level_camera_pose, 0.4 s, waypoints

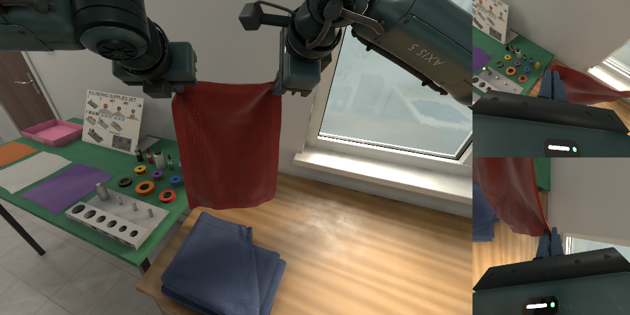R 84 115 415, -12 69 71, 6 -71 70, 3. L -118 111 412, 0 54 84, 100 -1 0, 3. Base. Head 0 34. Camera 1411, 0 57 82, 100 0 0
R521529354488569571506429570003 L470528353500554584600499500003 B500500500 E500500

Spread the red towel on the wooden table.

R521529354487569571506429570000 L471528353500554584600499501000
